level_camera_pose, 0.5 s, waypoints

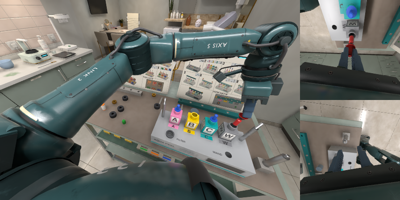R 444 253 90, 0 100 0, -3 0 -100, 39. L 316 250 210, 27 94 -20, 59 1 81, 11. Base. Camera 478, 0 68 73, 100 0 0
R611563272500600500497500400039 L579563303527594480559501581011 B500500500

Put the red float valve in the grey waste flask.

L579570303527594480559501581007
